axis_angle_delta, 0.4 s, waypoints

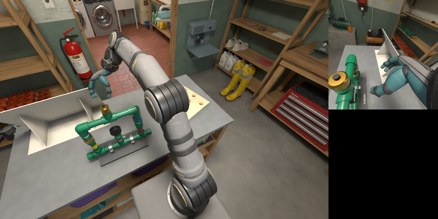R 497 162 1122, -43 19 -88, 61 78 -13, 56, tips 13 5 104, 20 73 105, 5 74 105. Base. Camera 9 123 1512, 58 -30 -75, -46 -89 0

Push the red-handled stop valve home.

position: -4.1 -10.8 -8.2; rotation: 0.36 0.27 0.89 30.9; gripper: 5.6; thumb: 0.0 0.0 0.0; index: 0.0 0.0 0.0; middle: 0.0 0.0 0.0
base: 0.0 0.0 0.0
